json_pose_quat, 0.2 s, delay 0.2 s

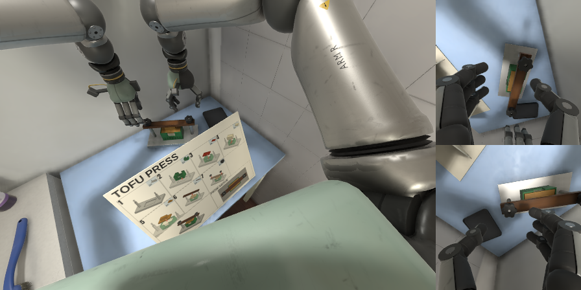R 615 -52 211, -1 1 -100, 30 95 1, 76, tips 0 -45 145, 23 41 146, 0 48 147, -23 39 146. L 617 138 212, 0 -1 -100, 99 -13 0, 75, tips 0 46 145, 23 -41 147, 0 -46 147, -23 -41 146. Base. Camera 123 -22 608, 54 -18 -82, -32 -95 0
{"right": {"position": [0.615, -0.052, 0.211], "rotation": [0.003, -0.152, -0.988, -0.004], "gripper": 0.076, "thumb": [0.000, -0.045, 0.145], "index": [0.023, 0.041, 0.146], "middle": [0.000, 0.048, 0.147], "ring": [-0.023, 0.039, 0.146]}, "left": {"position": [0.617, 0.138, 0.212], "rotation": [0.003, 0.753, 0.658, -0.003], "gripper": 0.075, "thumb": [0.000, 0.046, 0.145], "index": [0.023, -0.041, 0.147], "middle": [0.000, -0.046, 0.147], "ring": [-0.023, -0.041, 0.146]}, "base": [0.000, 0.000, 0.000]}

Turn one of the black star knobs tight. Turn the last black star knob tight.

{"right": {"position": [0.616, -0.052, 0.220], "rotation": [0.004, -0.151, -0.988, -0.003], "gripper": 0.073, "thumb": [0.000, -0.044, 0.145], "index": [0.023, 0.043, 0.147], "middle": [0.000, 0.046, 0.147], "ring": [-0.023, 0.043, 0.147]}, "left": {"position": [0.612, 0.137, 0.219], "rotation": [0.002, 0.754, 0.657, -0.007], "gripper": 0.072, "thumb": [0.000, 0.045, 0.145], "index": [0.023, -0.042, 0.147], "middle": [0.000, -0.044, 0.147], "ring": [-0.023, -0.042, 0.147]}}
